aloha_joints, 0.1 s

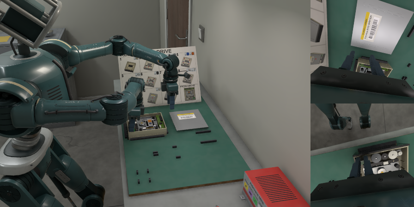R joints 84 -7 -99 77 -85 84 -106, 362 118 56, -16 -3 -99, -18 98 0, 11. L joints 89 44 -96 79 -89 83 -134, 540 272 91, -1 -1 -100, 19 -98 0, 45. Torso joints 408. Base. Camera 517 -985 762, -4 88 -47, 100 2 -3
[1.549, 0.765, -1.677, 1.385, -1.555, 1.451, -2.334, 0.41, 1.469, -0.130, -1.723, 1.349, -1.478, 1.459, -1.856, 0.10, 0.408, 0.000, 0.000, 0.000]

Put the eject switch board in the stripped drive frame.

[1.549, 0.765, -1.677, 1.385, -1.555, 1.451, -2.334, 0.41, 1.469, -0.129, -1.723, 1.350, -1.478, 1.459, -1.856, 0.24, 0.408, 0.000, 0.000, 0.000]
